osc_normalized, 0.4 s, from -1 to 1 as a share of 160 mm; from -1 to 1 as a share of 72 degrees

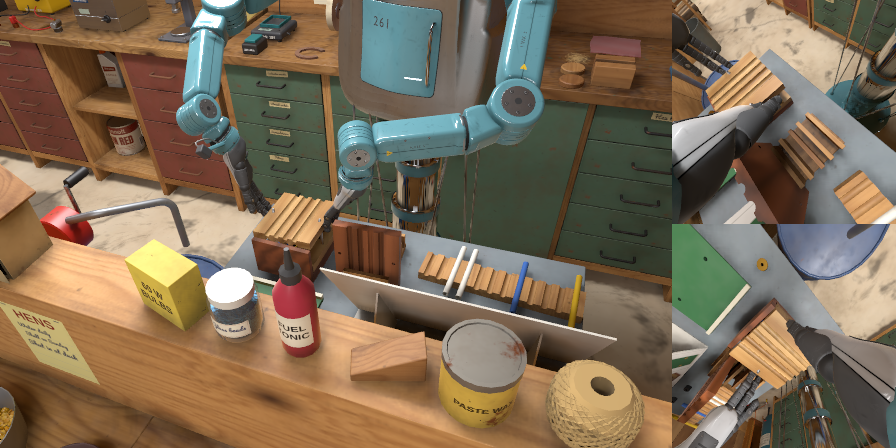R 472 -70 190, -35 88 -32, -5 -36 -93, 30, tips 55 104 74, 27 144 96, 5 154 102. L 413 120 128, -21 46 -86, -13 86 50, 29, tips 56 -104 74, 26 -143 97, 5 -153 99. Base. Camera 1099 591 835, -59 -49 -64, -59 80 -6

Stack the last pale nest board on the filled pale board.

[0.002, 0.005, -0.011, 0.000, 0.000, 0.000, 0.68, 0.000, 0.000, 0.000, 0.000, 0.000, 0.000, 0.000, 0.000, 0.000, 0.004, 0.000, -0.007, 0.000, 0.000, 0.000, 0.28, 0.000, 0.000, 0.000, 0.000, 0.000, 0.000, -0.001, 0.013, 0.044, 0.000, 0.000, 0.000]
